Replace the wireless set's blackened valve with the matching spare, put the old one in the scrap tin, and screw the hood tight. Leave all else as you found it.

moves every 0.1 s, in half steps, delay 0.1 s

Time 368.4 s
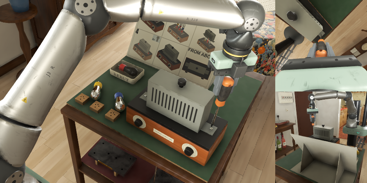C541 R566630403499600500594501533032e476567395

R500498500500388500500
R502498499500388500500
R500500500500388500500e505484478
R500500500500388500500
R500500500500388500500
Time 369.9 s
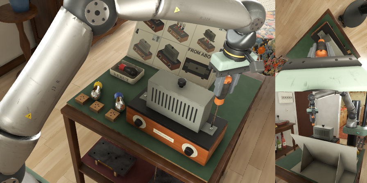C541 R566631403499600500415500448032e482556374

R500512500500436500500
R500516500
hold
R500506500500500500500
hold
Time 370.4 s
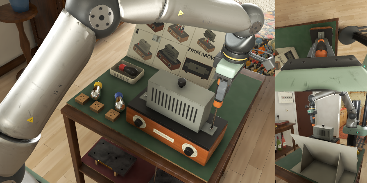C541 R566633403500600500442500419032e483555372

hold
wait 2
R500506500500548500500
R500506500500596500500e491506527
R498506501498612501500
R498506501498614501500
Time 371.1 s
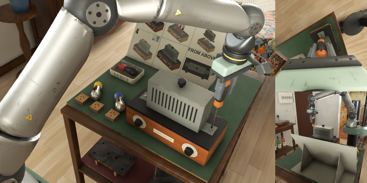C541 R566633403500600501412500453032e482556374

R498506501500616500500
R498506501500616500500
R498506501498614501500e493516530
R500506500499614503500
R500506500501614502500
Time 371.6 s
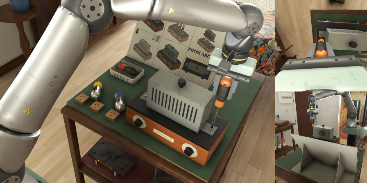C541 R566633403500600500424500565032e479559382

R498506501500616500500
R498506501498616501500e491518534
R499506503498614501500
R499506503498614501500
R498506501500614500500
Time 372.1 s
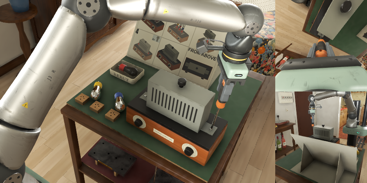C541 R566633403500600500511500599032e477562389

R498506501500614500500e493522530
R499506503500616500500
R499506503498616501500
R499506503500614500500
R498506501500614500500e497528528
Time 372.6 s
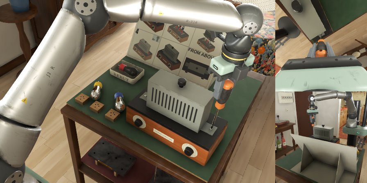C541 R566633403500600500593500537032e476567395

R499506503500614500500
R501506502498614501500
R501504502500608500500
R500496500500568500500
R499486503500516500500e500504504
